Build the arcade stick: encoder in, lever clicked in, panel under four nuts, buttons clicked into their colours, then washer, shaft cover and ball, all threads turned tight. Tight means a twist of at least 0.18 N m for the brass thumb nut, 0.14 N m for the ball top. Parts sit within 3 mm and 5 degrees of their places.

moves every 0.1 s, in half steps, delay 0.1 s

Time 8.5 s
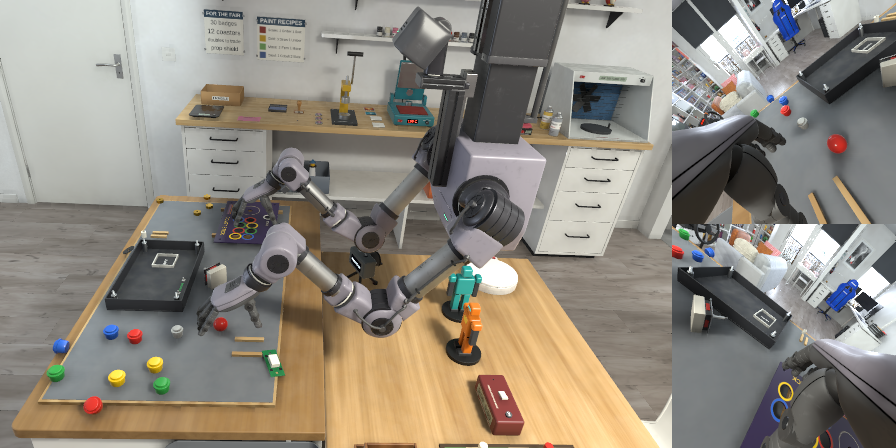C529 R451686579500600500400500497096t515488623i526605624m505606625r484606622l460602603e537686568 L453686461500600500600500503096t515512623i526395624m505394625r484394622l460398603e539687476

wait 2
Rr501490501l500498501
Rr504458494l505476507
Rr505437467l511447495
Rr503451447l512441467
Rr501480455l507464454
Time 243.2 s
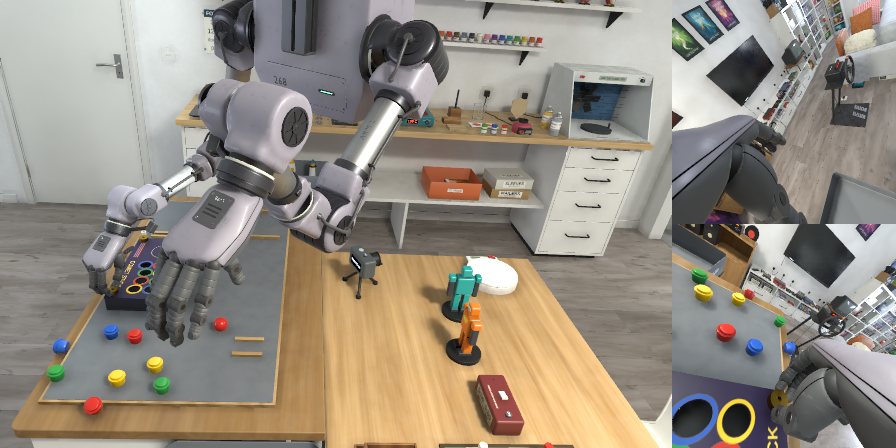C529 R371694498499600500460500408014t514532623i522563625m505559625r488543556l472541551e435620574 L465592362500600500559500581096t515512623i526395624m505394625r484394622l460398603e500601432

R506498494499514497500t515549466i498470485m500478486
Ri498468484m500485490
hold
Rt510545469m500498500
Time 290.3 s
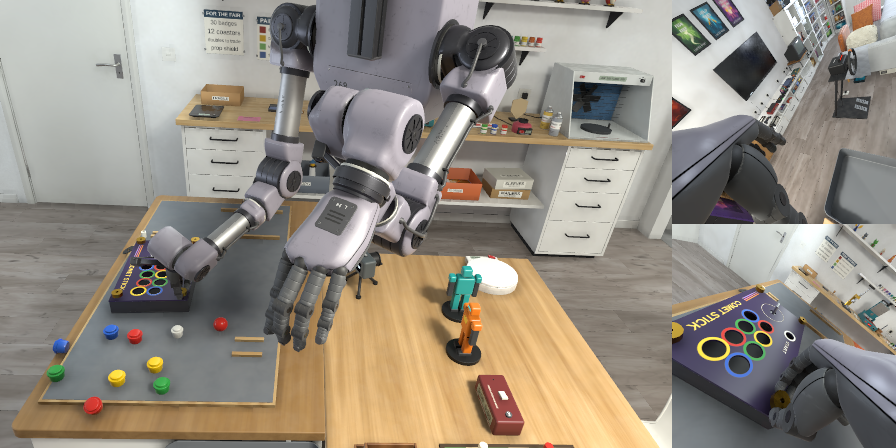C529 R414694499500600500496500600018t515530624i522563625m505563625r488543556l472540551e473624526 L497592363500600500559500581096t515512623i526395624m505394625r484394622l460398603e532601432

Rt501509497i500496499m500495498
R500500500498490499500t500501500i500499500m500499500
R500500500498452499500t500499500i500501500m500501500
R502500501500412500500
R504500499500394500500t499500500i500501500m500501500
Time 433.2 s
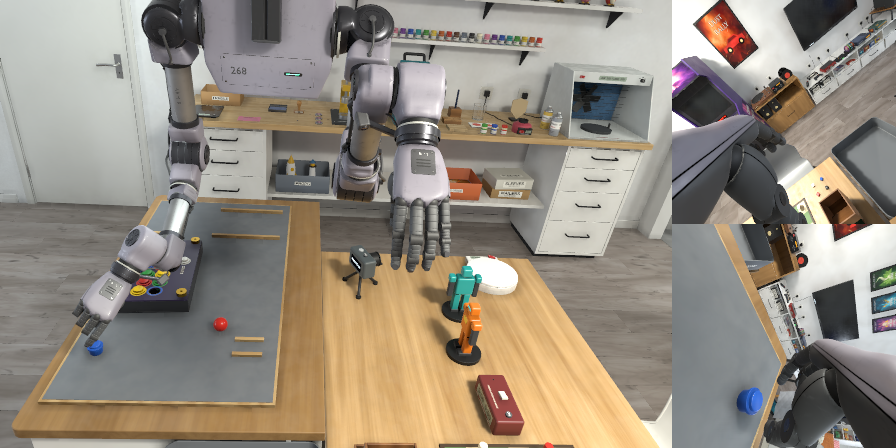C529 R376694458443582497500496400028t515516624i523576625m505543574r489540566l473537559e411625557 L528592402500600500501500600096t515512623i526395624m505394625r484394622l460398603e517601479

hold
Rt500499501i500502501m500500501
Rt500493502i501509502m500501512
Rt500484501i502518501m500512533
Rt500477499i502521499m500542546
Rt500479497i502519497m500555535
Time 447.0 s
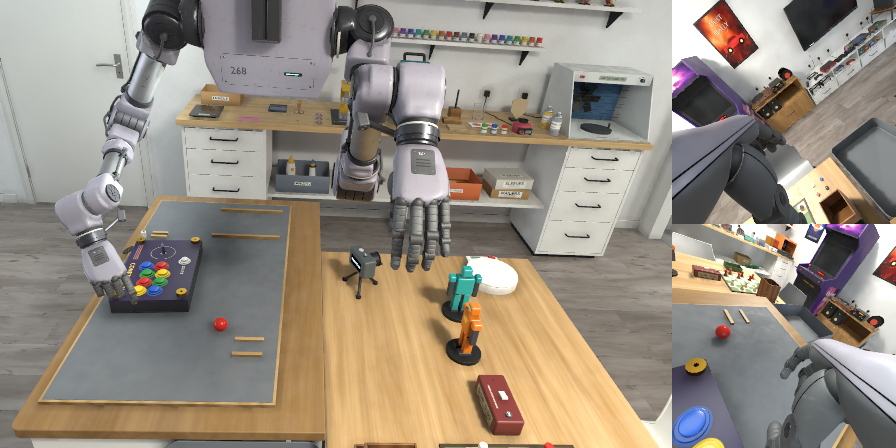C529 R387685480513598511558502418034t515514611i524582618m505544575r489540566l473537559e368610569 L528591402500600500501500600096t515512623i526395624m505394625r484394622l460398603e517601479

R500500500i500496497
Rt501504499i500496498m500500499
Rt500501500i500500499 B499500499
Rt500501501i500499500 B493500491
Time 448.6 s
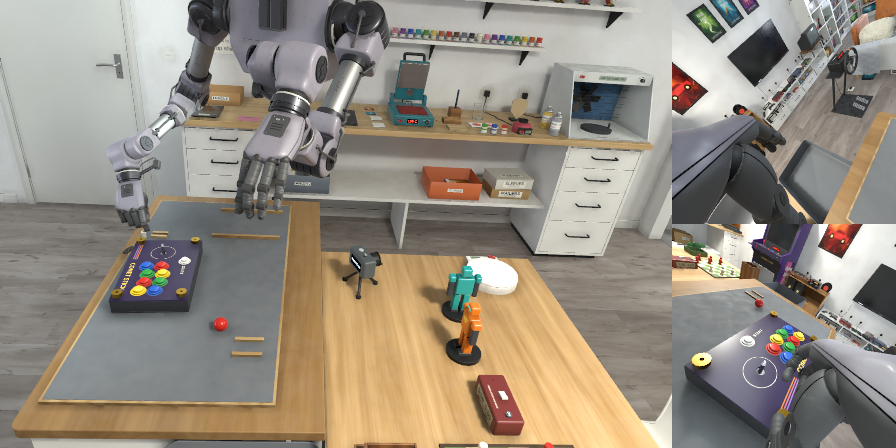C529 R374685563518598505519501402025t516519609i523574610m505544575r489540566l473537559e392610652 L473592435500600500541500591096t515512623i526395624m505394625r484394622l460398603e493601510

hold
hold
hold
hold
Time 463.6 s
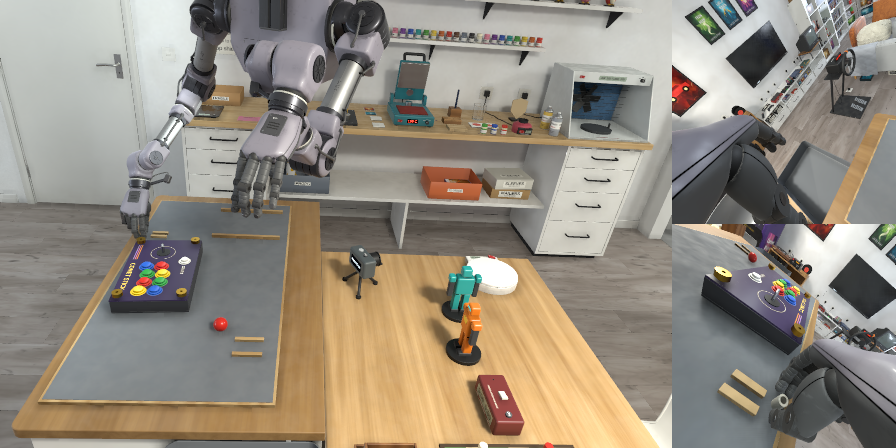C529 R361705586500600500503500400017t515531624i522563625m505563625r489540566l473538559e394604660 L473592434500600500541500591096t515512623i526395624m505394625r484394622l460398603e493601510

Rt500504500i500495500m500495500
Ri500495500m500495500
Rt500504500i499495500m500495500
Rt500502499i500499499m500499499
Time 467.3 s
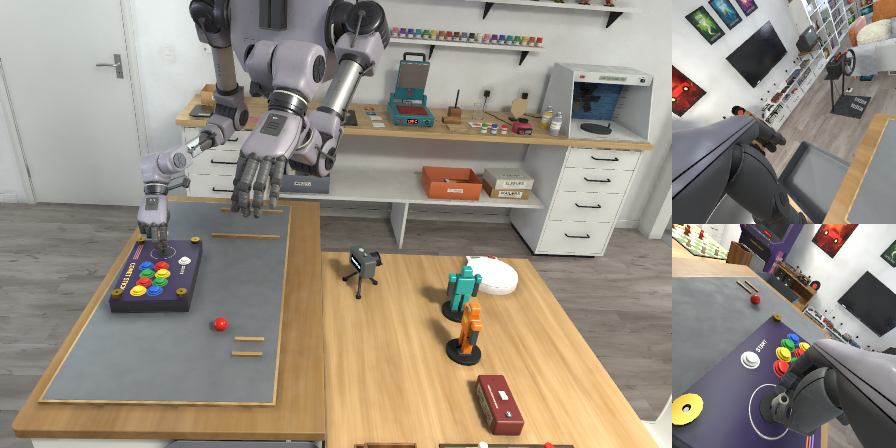C529 R389691548501600498511498401006t515536624i521557626m505557625r488543556l472540551e424621638 L473592434500600500541500591096t515512623i526395624m505394625r484394622l460398603e493601510

R500516500
R500510500
hold
hold
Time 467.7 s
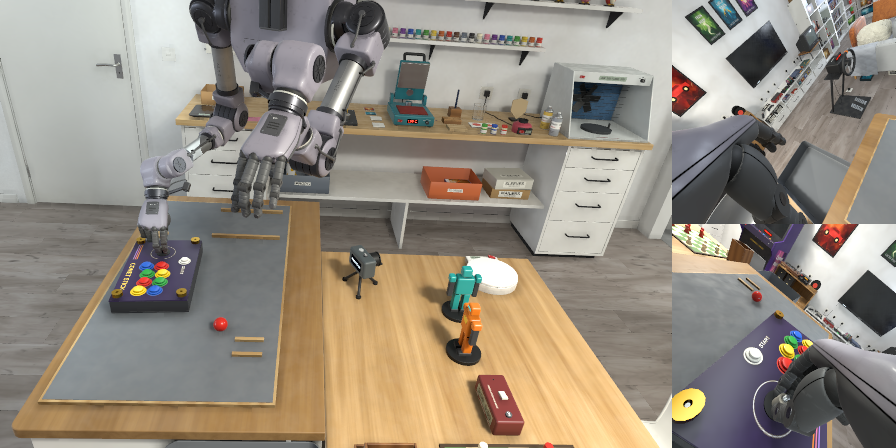C529 R389694548501600498511498401006t515536624i521557626m505557625r488543556l472540551e424621637 L473592434500600500541500591096t515512623i526395624m505394625r484394622l460398603e493601510

Rt501508498i500495498m500497499
Rt500503499i500498499m500499499
Rt500499500i500501500m500501500
hold
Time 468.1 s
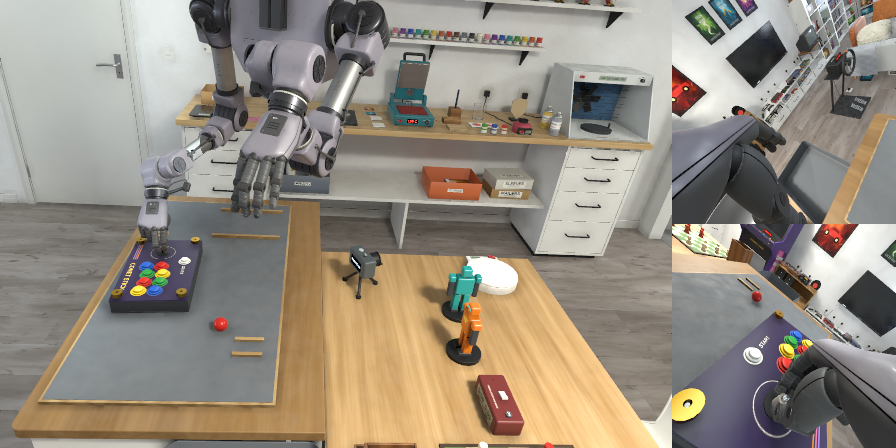C529 R389694548501600498511498401009t515534624i521558626m505558625r488543556l472540551e424621637 L473592434500600500541500591096t515512623i526395624m505394625r484394622l460398603e493601510

Ri500501500m500501500
R500496500t500499500i500501500m500501500
R500482500t500497500i500503500m500503500
R499464496t500493500i501508500m500508500r500499503l500499502
R494452473500494500500t500491500i501510500m500510500r500499505l501498505
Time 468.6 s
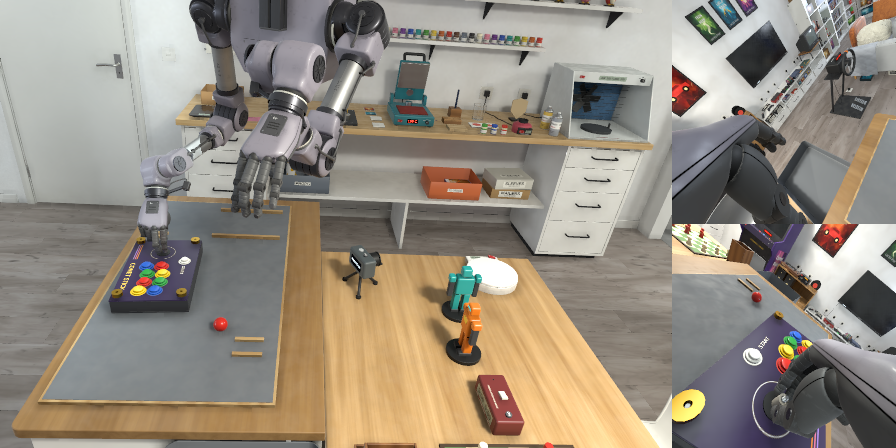C529 R389692548501600498512498401012t515533624i522560626m505559625r488543556l472540551e424621638 L473592434500600500541500591096t515512623i526395624m505394625r484394622l460398603e493601510

R490450448502486501500t500489500i501511500m500511500r500499505l501498506
R484468423503480503500t500489500i501510500m500510500r500499506l500499505
R481494411503478503500t500494500r500499505l500500503
R484504423504480501500i500503500r500499504l500500502
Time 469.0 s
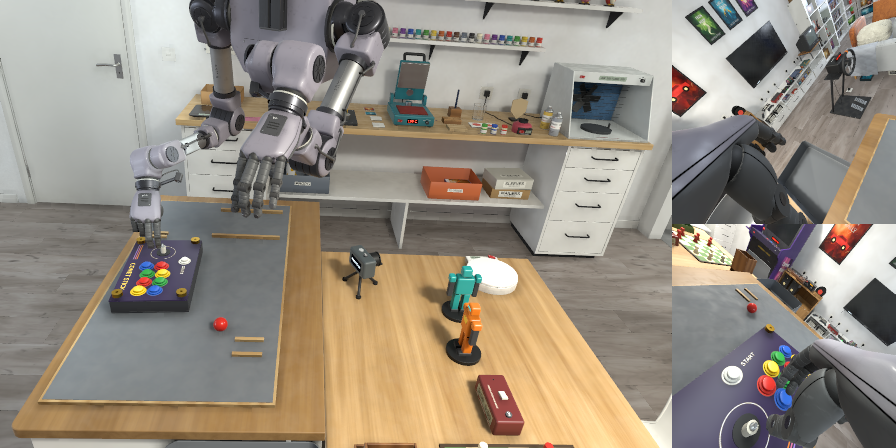C529 R387683536500600500522500403040t515519624i523575626m505574625r489541563l473538558e420625623 L473592435500600500541500591096t515512623i526395624m505394625r484394622l460398603e493601510

R490504448502486501500
R498504476
R499502491500498500500
hold
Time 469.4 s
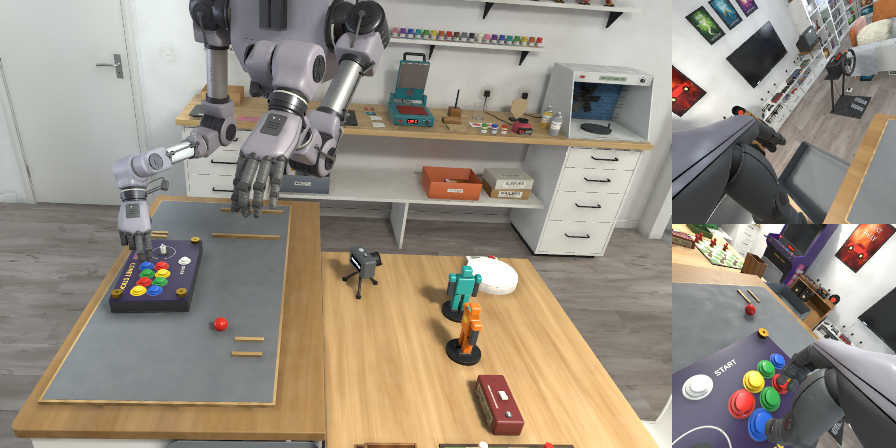C529 R385684526500600501531501405043t515518624i523576626m505576625r489540566l473538559e418626615 L473591434500600500541500591096t515512623i526395624m505394625r484394622l460398603e493601510

R499500502
hold
hold
B500503500
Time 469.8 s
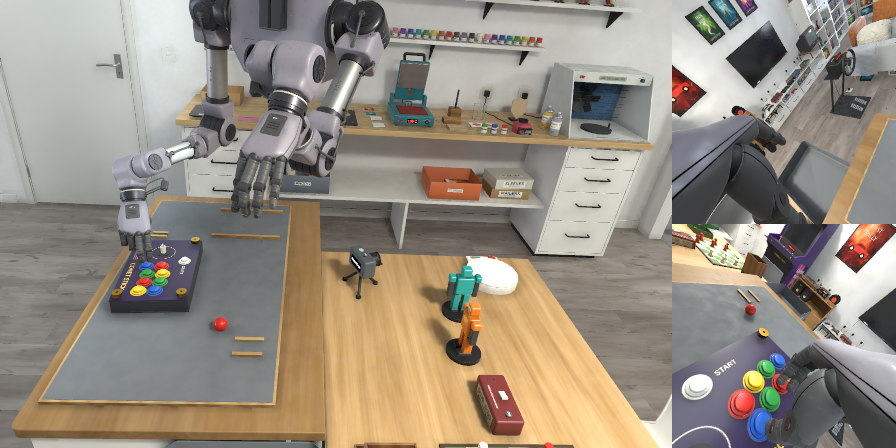C529 R385684526500600501531501405043t515518624i523576626m505576625r489540566l473538559e418626615 L473592434500600500541500591096t515512623i526395624m505394625r484394622l460398603e493601510

B500512500
B499526500
B497538500
B497549499
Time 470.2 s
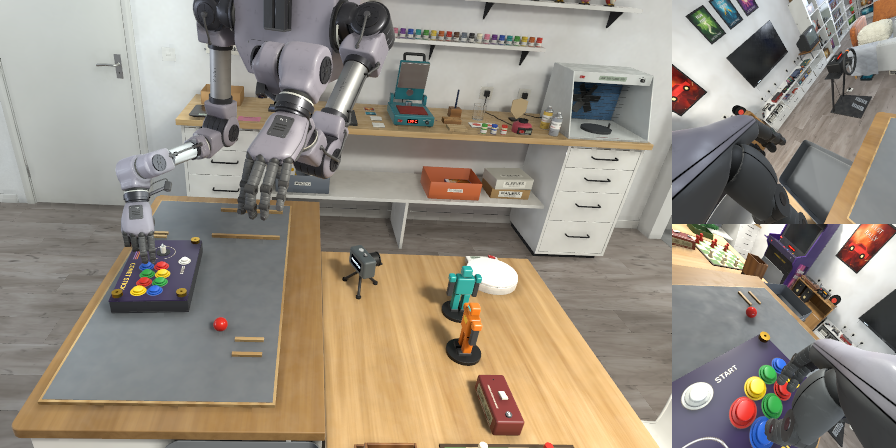C529 R389684524500600501531501405043t515518624i523576626m505576625r489540566l473538559e423626613 L478592433500600500541500591096t515512623i526395624m505394625r484394622l460398603e498601508

B496557499
B496561499
B496563499
B497561499
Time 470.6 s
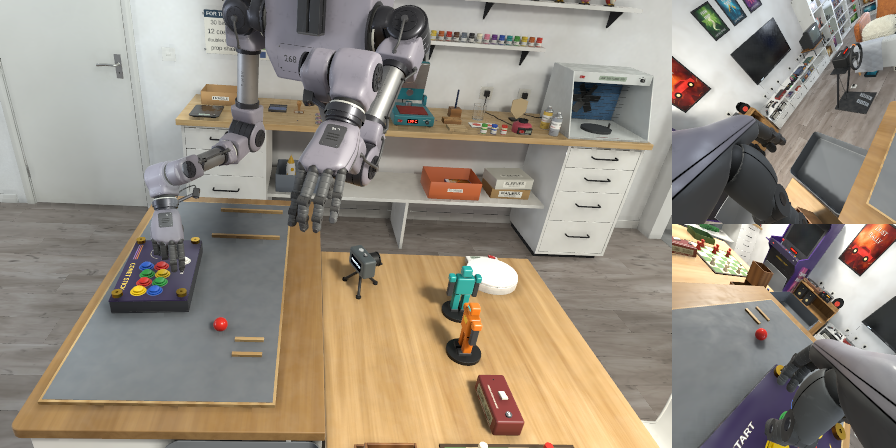C529 R415684515500600501531501405043t515518624i523576626m505576625r489540566l473538559e451626603 L503592423500600500541500591096t515512623i526395624m505394625r484394622l460398603e526601497

B497556499
B497547499
B497538500
B498526500
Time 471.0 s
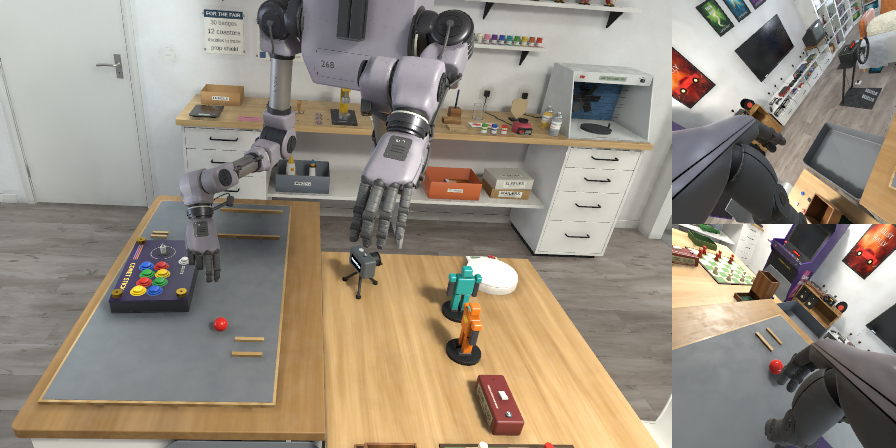C529 R436684507500600501530501405043t515518624i523576626m505576625r489540566l473538559e471626595 L524591415500600500541500591096t515512623i526395624m505394625r484394622l460398603e546601489

B499513500
hold
hold
hold
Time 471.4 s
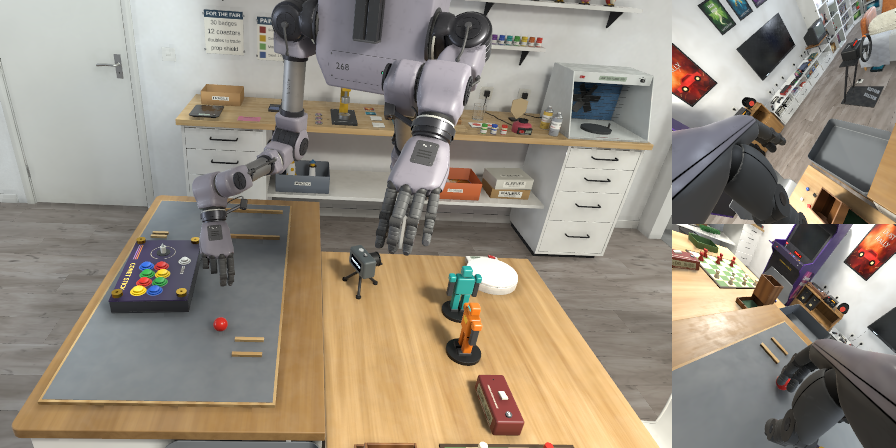C529 R441684505500600501530501405043t515518624i523576626m505576625r489540566l473538559e474626594 L529592413500600500541500591096t515512623i526395624m505394625r484394622l460398603e549601488

hold
hold
R500506487500496500500
R500514468500492500500
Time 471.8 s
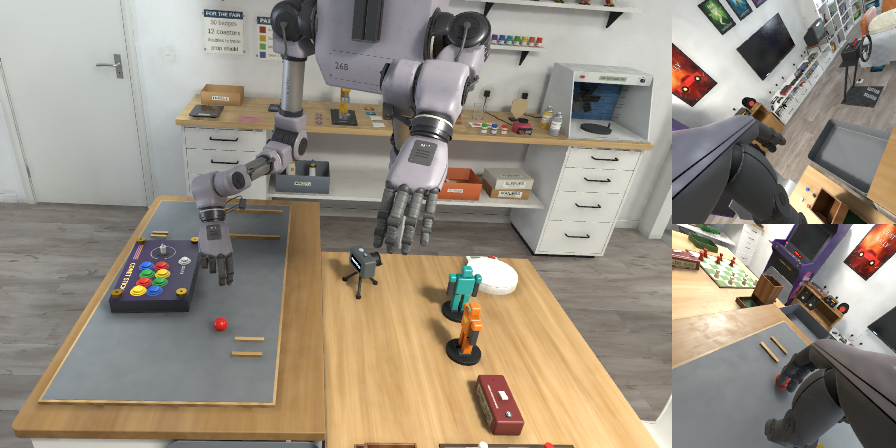C529 R441685504500600501531501405043t515518624i523576626m505576625r489540566l473538559e474626593 L529592413500600500541500591096t515512623i526395624m505394625r484394622l460398603e549601488

R498522444498484499500
R498530430498480499500
R497534421498478499500
R500532424500478500500
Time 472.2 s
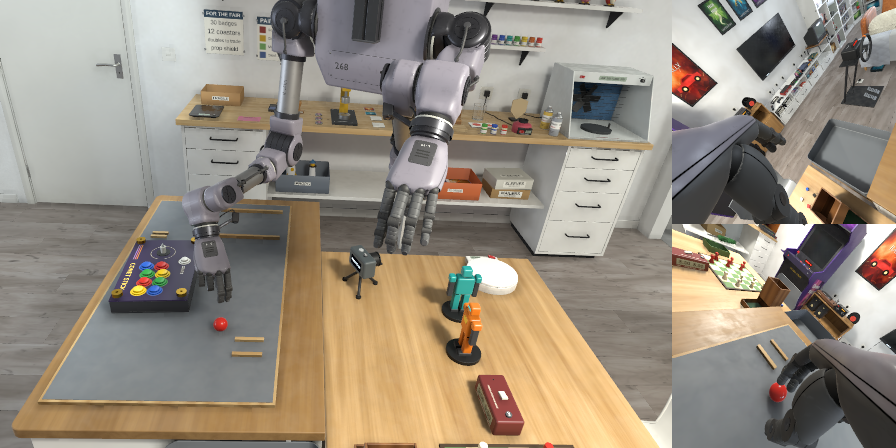C529 R441691490500600500544500410043t515518624i523576626m505576625r489540566l473538559e470625576 L529591413500600500541500591096t515512623i526395624m505394625r484394622l460398603e549601488

R498524442500482500500
R499516460498488499500
R499510483
R500504494499498502500
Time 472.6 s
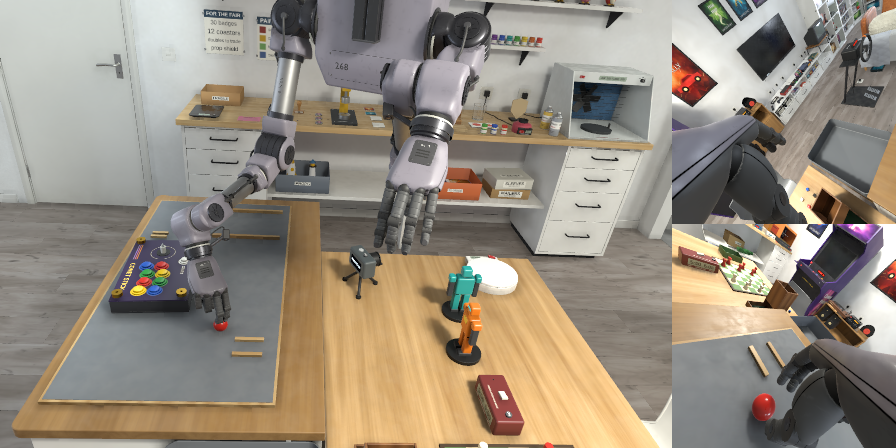C529 R441695481501600500553500415043t515518624i523576626m505576625r489540566l473538559e466622564 L529592413500600500541500591096t515512623i526395624m505394625r484394622l460398603e549601488

hold
hold
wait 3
R499500502
hold
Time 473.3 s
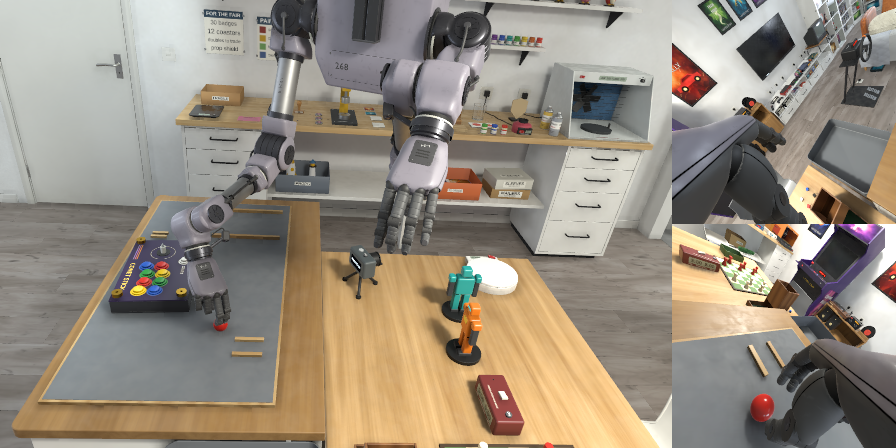C529 R441695481500600500553500415043t515518624i523576626m505576625r489540566l473538559e467622564 L529592413500600500541500591096t515512623i526395624m505394625r484394622l460398603e549601488

hold
hold
R507520504
R512538508
R511542506
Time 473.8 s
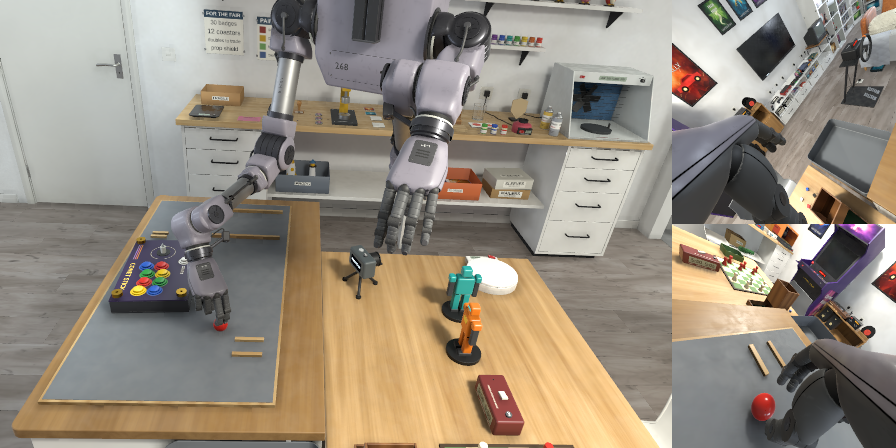C529 R441698482500600500553500415043t515518624i523576626m505576625r489540566l473538559e467622564 L529591413500600500541500591096t515512623i526395624m505394625r484394622l460398603e549601488

R504536501
R500522500
hold
hold
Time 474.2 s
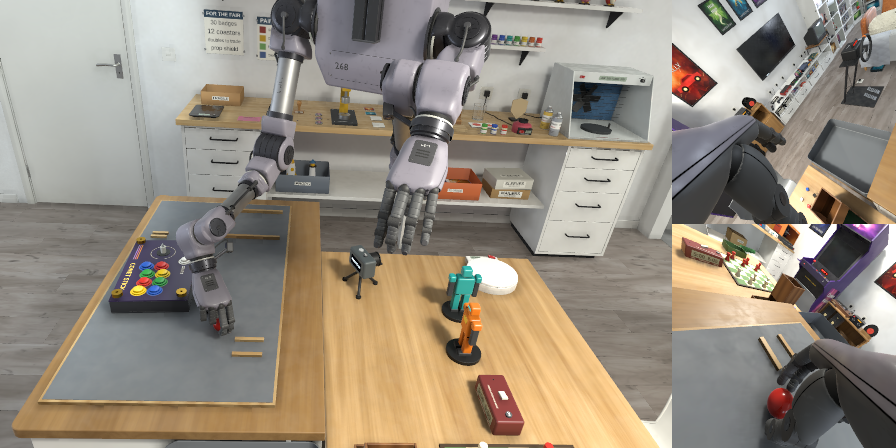C529 R442705482500600500553500415043t515518624i523576626m505576625r489540566l473538559e466622562 L529592413500600500541500591096t515512623i526395624m505394625r484394622l460398603e549601488

hold
Rt500502500i500498500m500499500
Rt500506500i499494500m500495500
hold
Rt500504500i499494500m500495500
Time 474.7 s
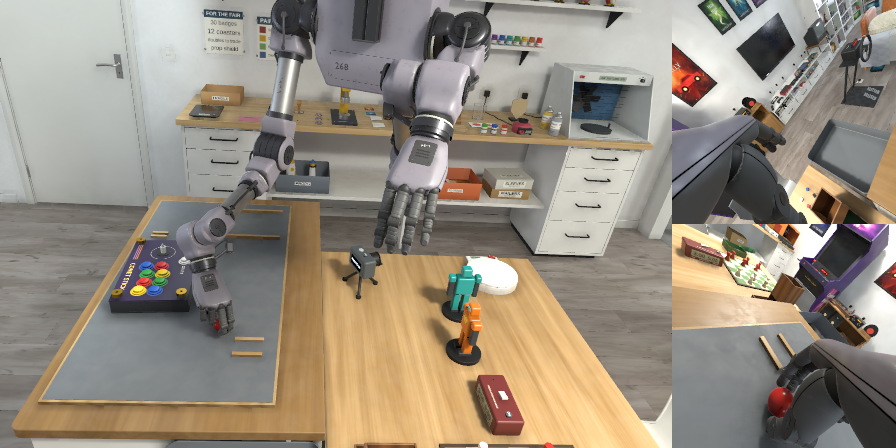C529 R442704482500600500553500415035t515522624i523572626m505573625r489540566l473538559e466622562 L529592413500600500541500591096t515512623i526395624m505394625r484394622l460398603e549601488

Rt500504500i499494500m500495500
Ri499494500m500495500
Rt501501500i500498500m500499500
Rt501506499i500497499m500499499r500500499
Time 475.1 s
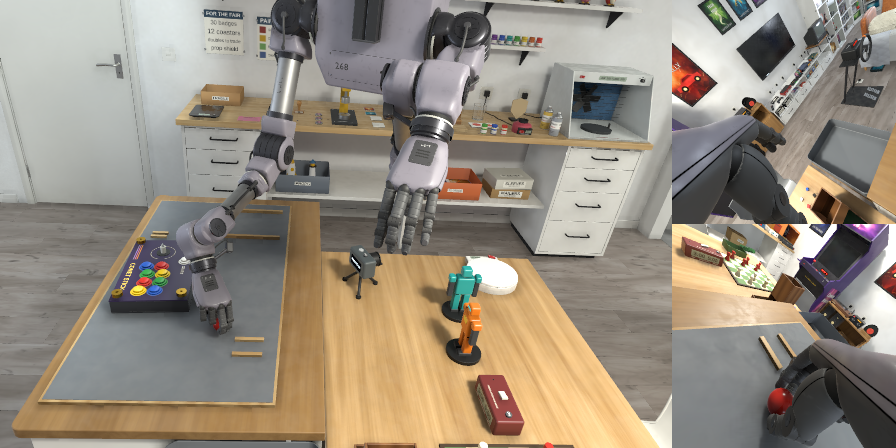C529 R442704482500600500553500415030t514523625i522567626m505568626r489540566l473538559e466622562 L529592413500600500541500591096t515512623i526395624m505394625r484394622l460398603e549601488

Rt501511497i500496498m500497498r500500497l500500498
Rt501513497i500494498m500496498
R500496500t501511497r500500497l500500497
R498478499t501511498i499493499m500494499r500500497
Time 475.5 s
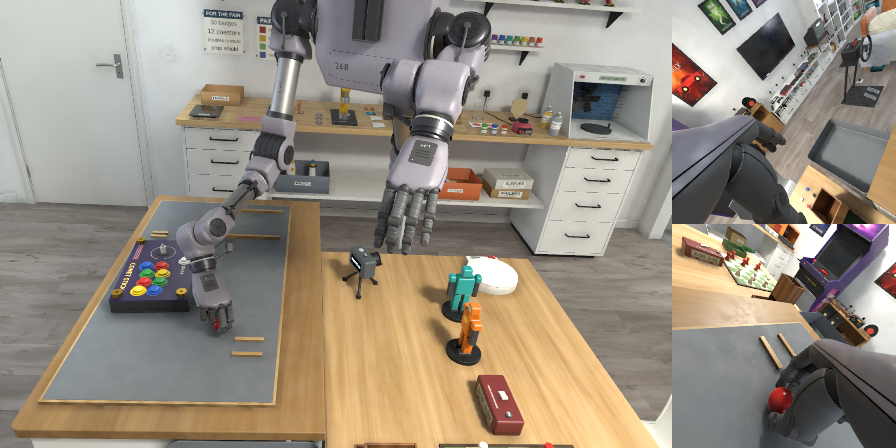C529 R442704482500600500553500415028t515525624i522568625m505569625r489540563l473538557e466622562 L529592413500600500541500591096t515512623i526395624m505394625r484394622l460398603e549601488

R494456504l500500498
R478444528501502498500r500500497l500500498
R459438554501504498500
R445440570500506500500t501512497m500495498r500501497l500501498
